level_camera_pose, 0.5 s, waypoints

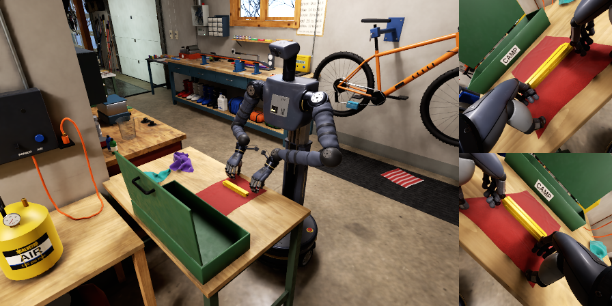R 17 904 1432, -4 100 -6, -56 -7 -82, 40, tips 15 20 124, 21 74 126, 4 74 125, -13 74 122, -28 77 109. L 136 905 1292, -5 100 -3, 87 6 50, 39, tips 15 -20 124, 21 -74 125, 4 -74 125, -13 -75 121, -27 -77 109. Base. Camera 926, -1 46 89, 100 2 0
R504726608496600494444493418040t500500500i500500500m500500500r500500500l500500500 L534726573495600497587506550039t500500500i500500500m500500500r500500500l500500500 B500500500

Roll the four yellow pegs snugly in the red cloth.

R504727608l500499500 L534728573495600497587506550039t500499500
